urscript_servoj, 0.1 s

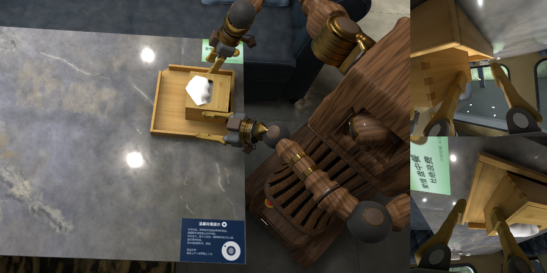R joints 108 125 83 143 77 85 -117, 241 -481 69, 33 -11 -94, 69 70 16, 50. L joints 82 -17 79 82 20 40 -99, 394 -347 67, 42 -81 -41, 86 50 -10, 50. Torso joints 237. Camera 743 -56 1024, -31 -25 -92, -73 68 6
servoj([1.8882, 2.1803, 1.4428, 2.4872, 1.3466, 1.4897, -2.0340]) # right
rq_move(128) # right
servoj([1.4392, -0.3022, 1.3770, 1.4354, 0.3418, 0.6906, -1.7205]) # left
rq_move(128) # left
set_torso([0.237])

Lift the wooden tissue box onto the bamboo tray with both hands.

servoj([1.8874, 2.1788, 1.4412, 2.4833, 1.3449, 1.4890, -2.0363]) # right
rq_move(153) # right
servoj([1.3574, -0.2897, 1.4507, 1.4416, 0.3455, 0.7291, -1.8503]) # left
rq_move(154) # left
